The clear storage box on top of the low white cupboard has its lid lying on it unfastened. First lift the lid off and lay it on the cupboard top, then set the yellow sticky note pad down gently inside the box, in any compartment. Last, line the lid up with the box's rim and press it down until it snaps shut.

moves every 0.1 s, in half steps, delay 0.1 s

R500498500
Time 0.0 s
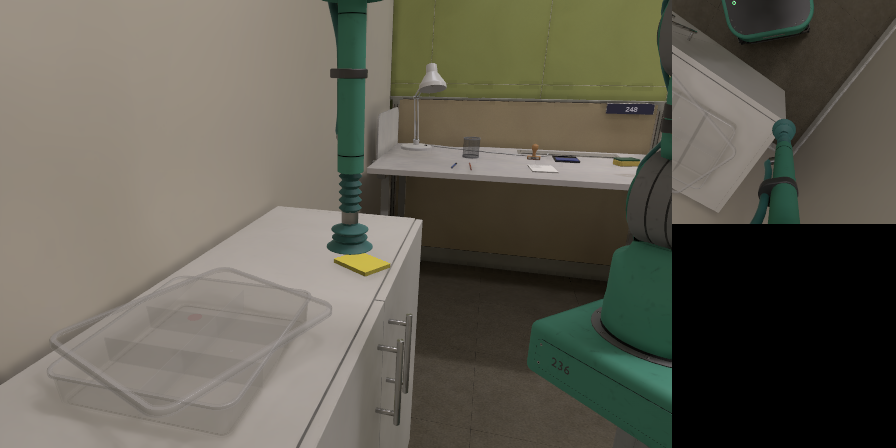C518 R504528332500600500547500412040e587442380

R494502511500504500500
R484510526500508500500
R470518543500514500500
R460522555500518500500
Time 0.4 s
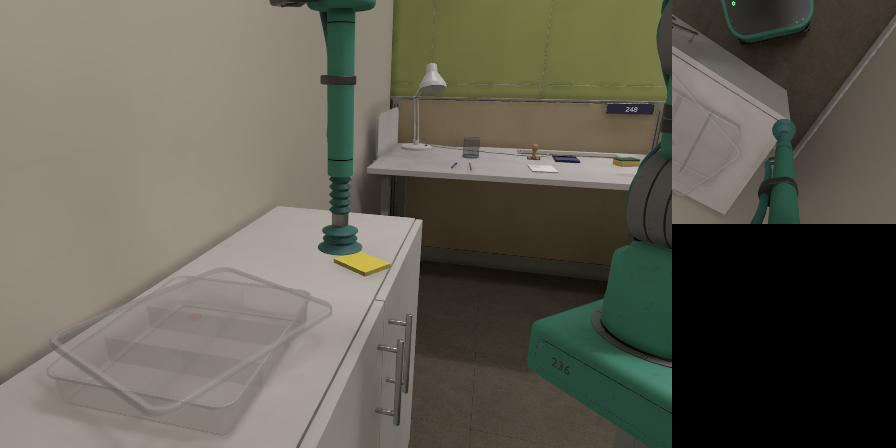C518 R501530336500600500543500410040e586442380

R453526567500522500500
R447530575500524500500
R443534580502526501500
R443534580502526501500
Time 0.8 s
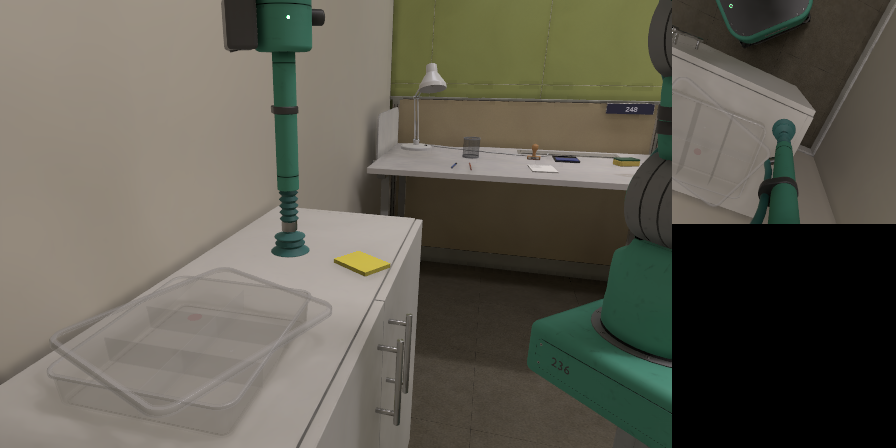C518 R488537353501600500524500403040e578444383

R444532578502526501500
R446534579502526501500
R444536578502526501500
R445538577502526501500
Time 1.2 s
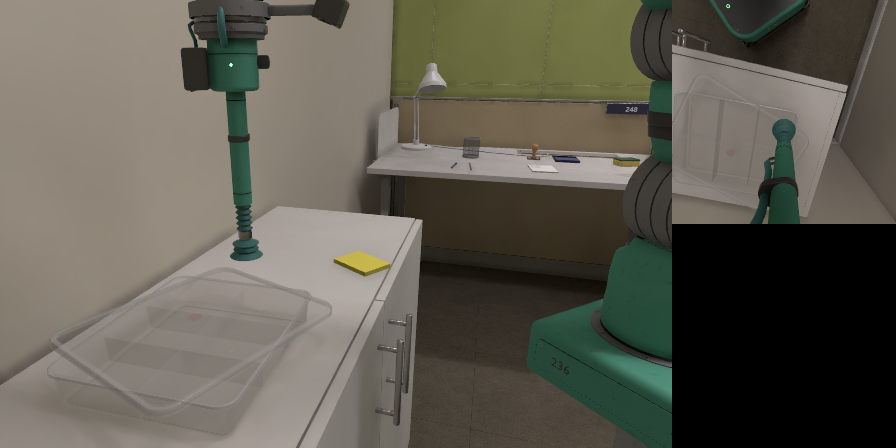C518 R476545371501600500504500400040e568448386

R447544575500526503500
R448548574500526503500
R450552570502526501500
R452556569502526501500
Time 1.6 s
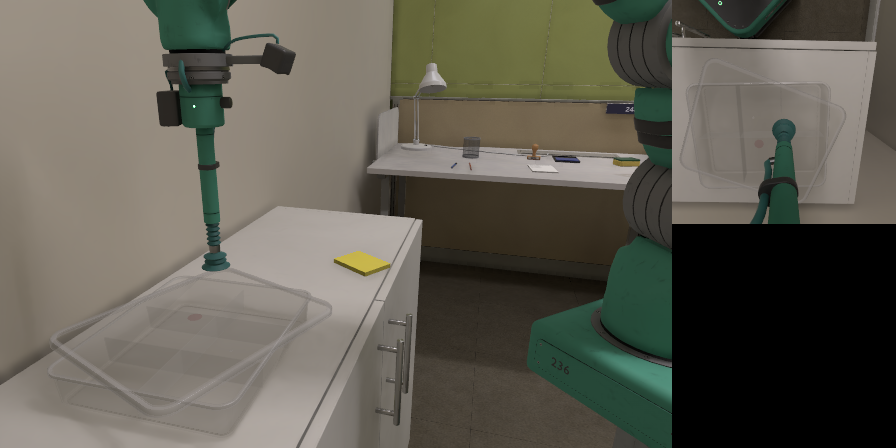C518 R465555385501600499486499401040e559453390

R459556560502522501500
R468554546502516501500
R476544532500510503500
R485534521
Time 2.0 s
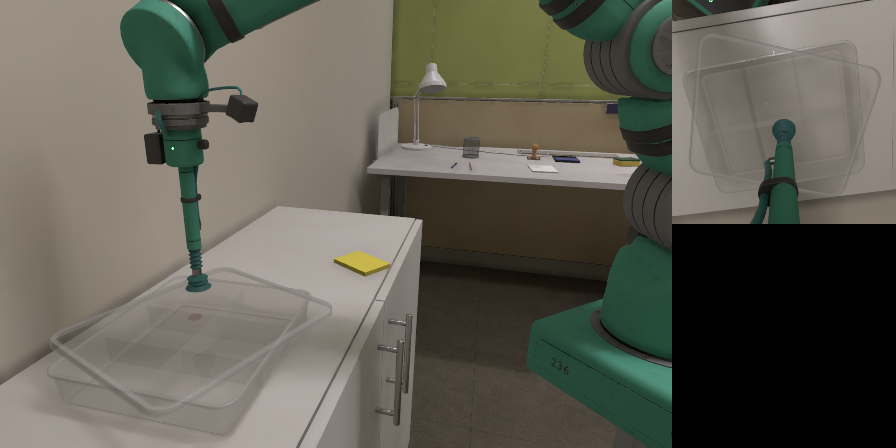C518 R456567397501600500472500404040e548461394

R493518512
R499506504502500501500
hold
hold
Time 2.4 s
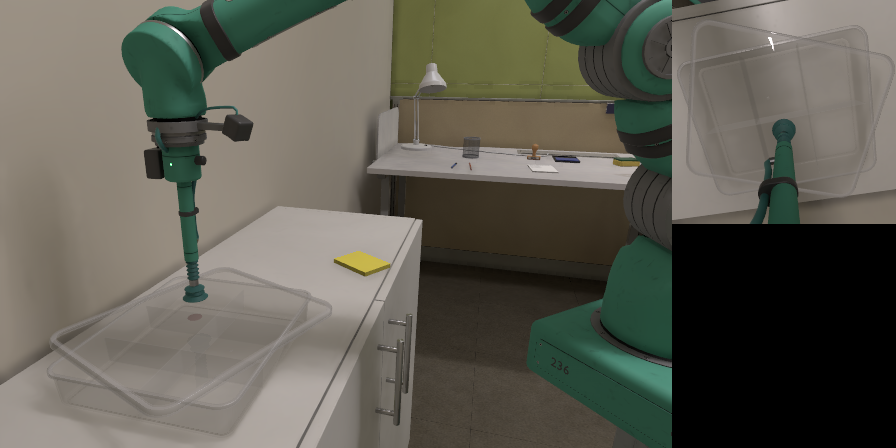C518 R455571399501600500471500404040e545464396

hold
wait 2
R503496500
hold
R501496498
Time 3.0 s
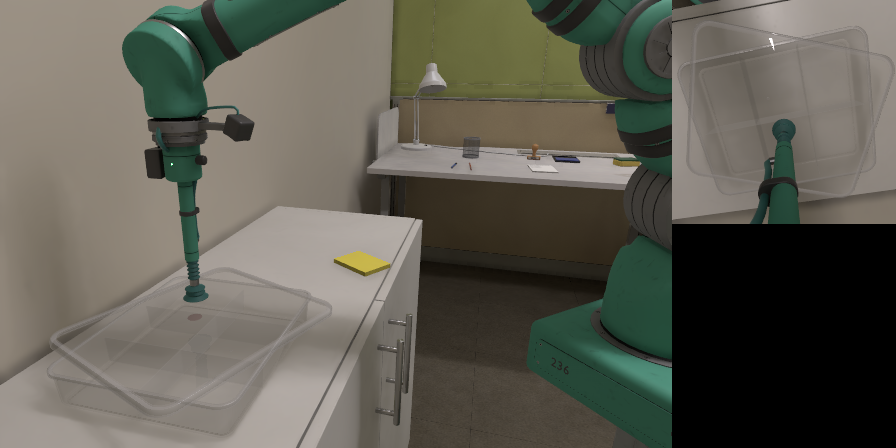C518 R455571399500600500471500404040e546463396

hold
hold
R502512501500500500460
R502526501
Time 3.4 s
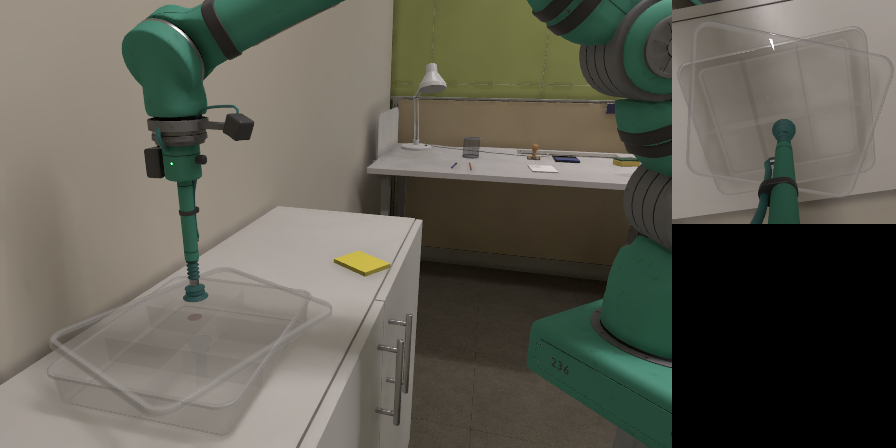C518 R455571399500600500471500404040e546463395

R503532503
R502528501
R503522500
R503514500
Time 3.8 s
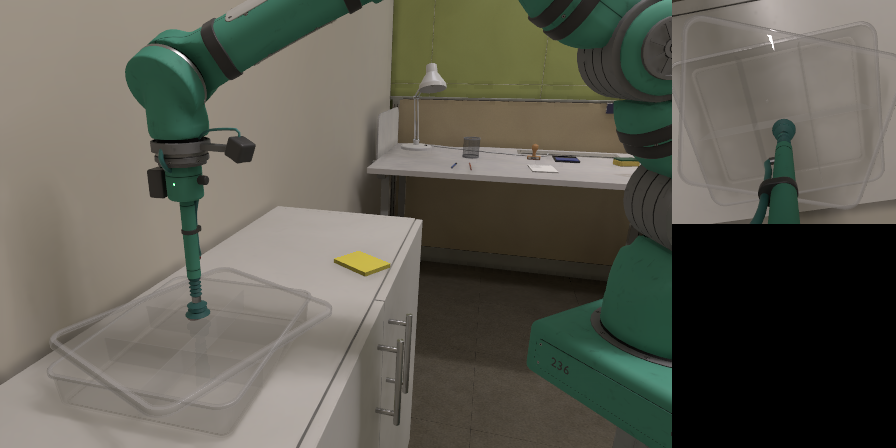C518 R455579399501600500471500404000e544466396

R502506501
hold
hold
hold
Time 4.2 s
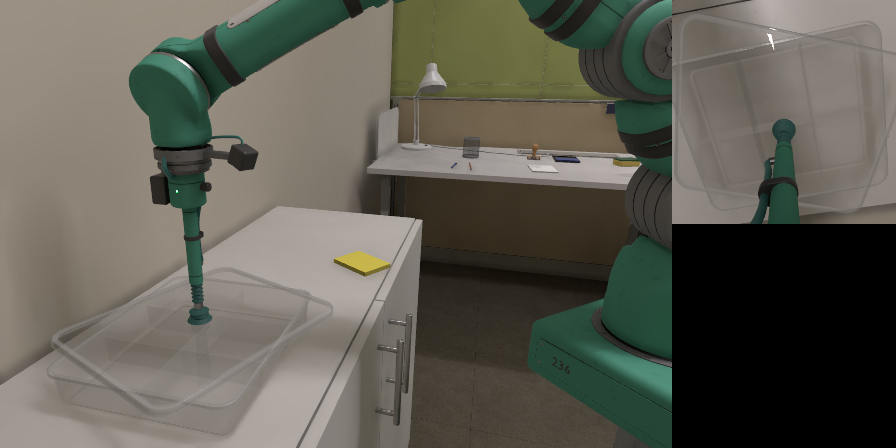C518 R455579399500600500471500404000e544466396

hold
R497500500
R497502500
R497502500
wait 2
R497490500
R499476504
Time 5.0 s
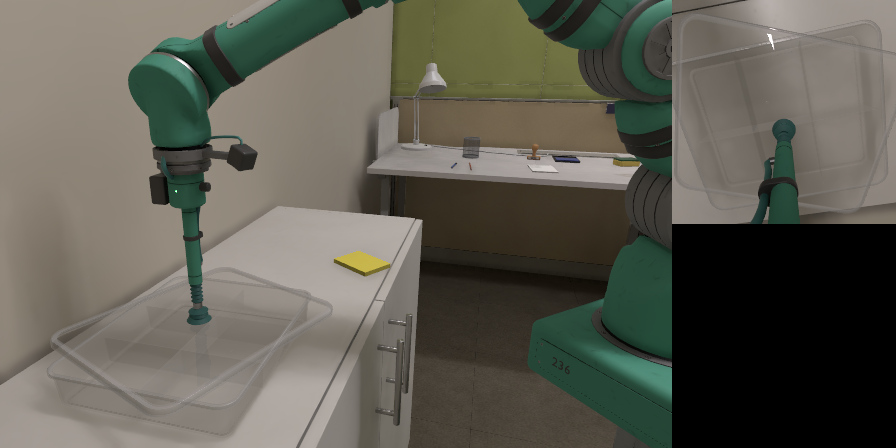C518 R455579399500600500471500404000e543466396

R499462520500498500500
R504460539500494500500
R507476568500490500500
R509492590501490498500
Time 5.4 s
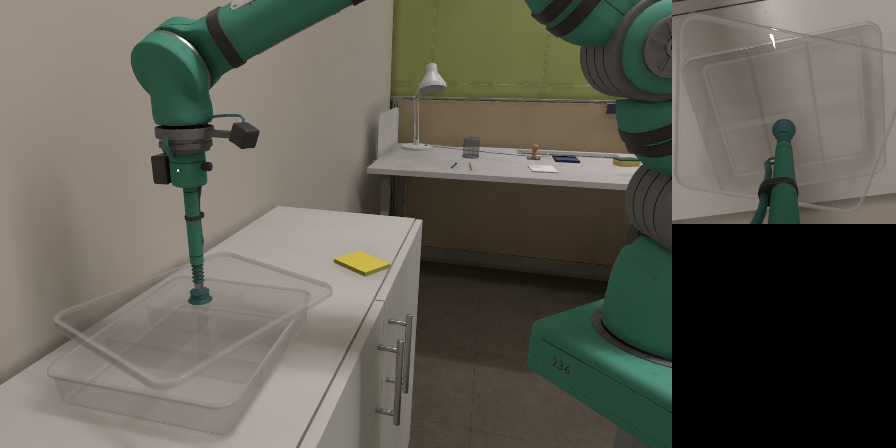C518 R456572406500600500474500403000e546463399

R510498598501488498500
R510498601500488500500
R510500601500488500500
R512500600503488500500
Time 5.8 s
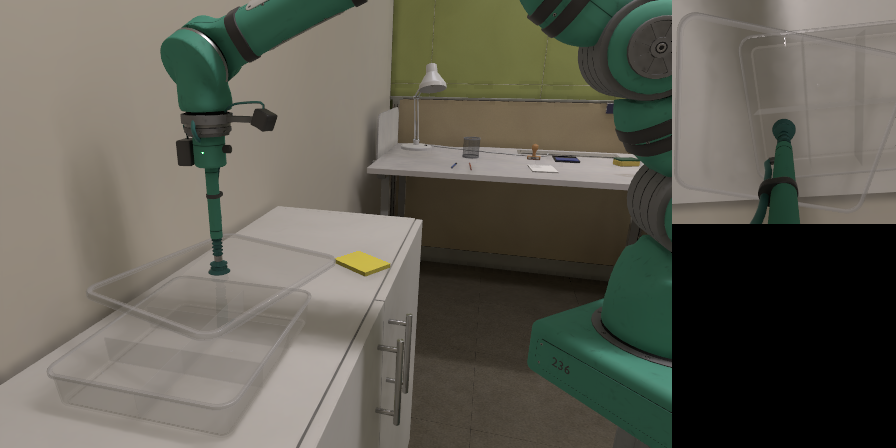C518 R458572425500600499482500402000e546464406

R512500600503488500500
R510500601502488501500
R510500601500488500500
R509498600501488498500
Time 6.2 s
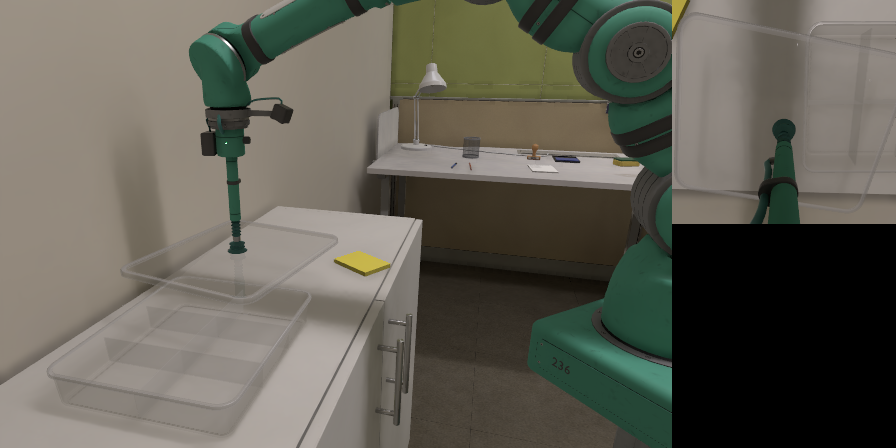C518 R460572447500600500491500400000e546466416

R510500601503488500500
R512502600502488501500
R510514596502488501500
R509534587501488498500
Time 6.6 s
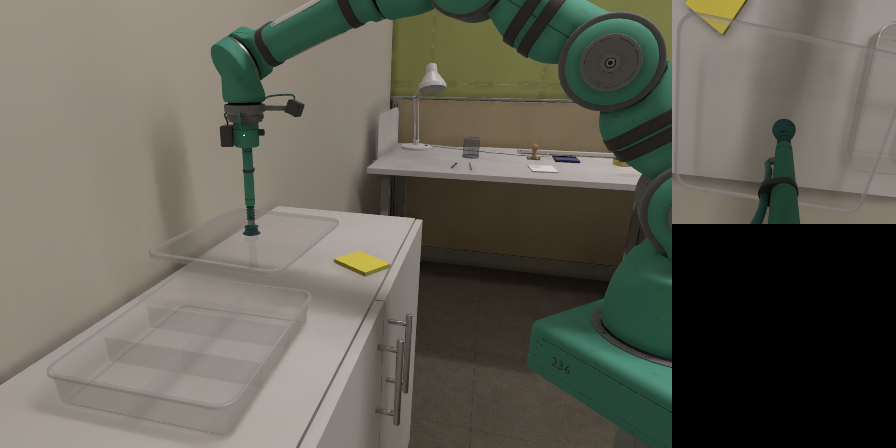C518 R463572472500600500502500400000e544473430

R505554566501490498500
R503568541502494501500
R502566517
R499552504
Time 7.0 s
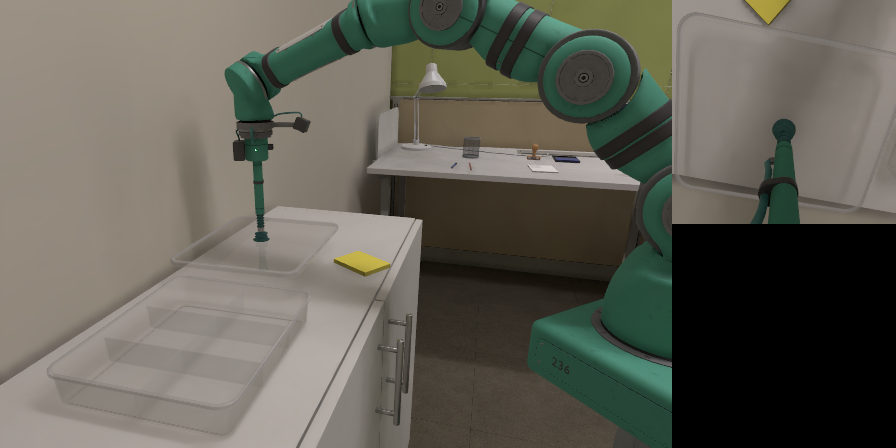C518 R464583485501600499508499400000e542480436

R500536500
R498522499
R497508500
hold
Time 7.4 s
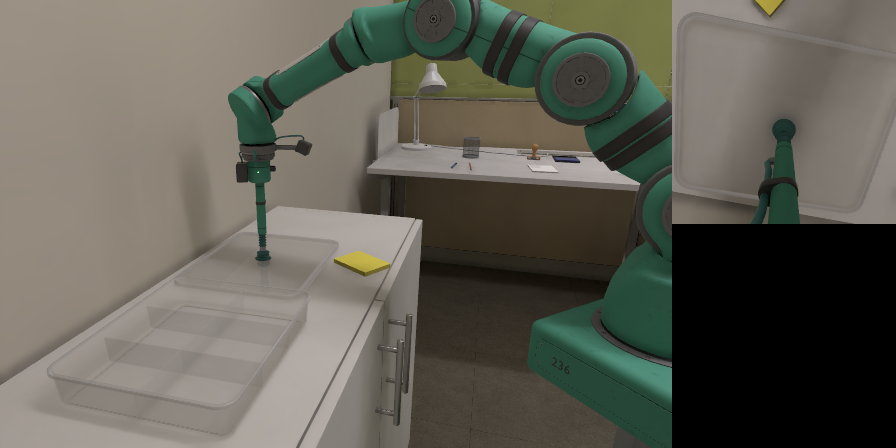C518 R464592485500600500508500400000e540483437

R500502500
hold
R500502500500500500530
hold
hold
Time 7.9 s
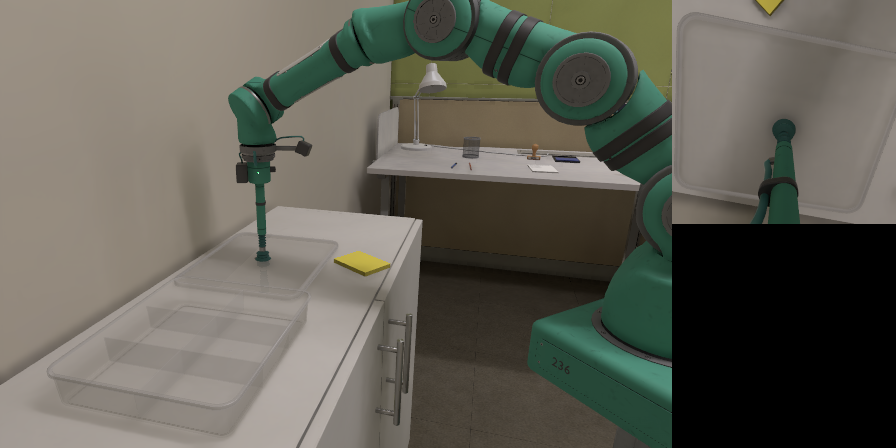C518 R464592485500600500508500400000e541483437

hold
hold
hold
R501496498
